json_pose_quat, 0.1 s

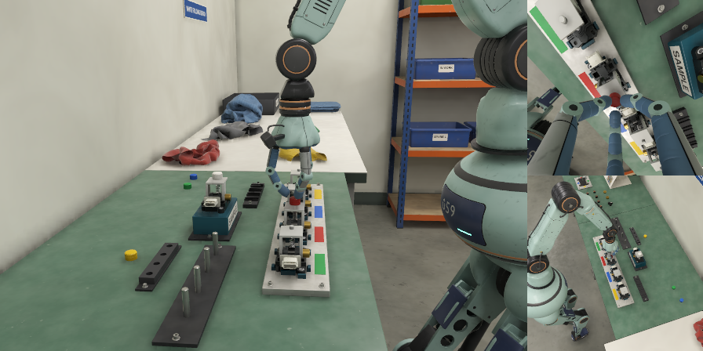R 392 -45 93, 0 0 -100, 27 -96 0, 16, tips 0 -14 147, 15 8 146, -15 9 146. Base. Camera 576 793 364, -14 -95 -27, -99 15 -2
{"arm": {"position": [0.392, -0.045, 0.093], "rotation": [0.002, -0.991, -0.135, -0.002], "gripper": 0.016, "thumb": [0.000, -0.014, 0.147], "index": [0.015, 0.008, 0.146], "middle": [-0.015, 0.009, 0.146]}, "base": [0.000, 0.000, 0.000]}

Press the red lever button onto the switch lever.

{"arm": {"position": [0.392, -0.045, 0.091], "gripper": 0.009, "thumb": [0.000, -0.009, 0.147], "index": [0.012, 0.007, 0.146], "middle": [-0.012, 0.007, 0.146]}}
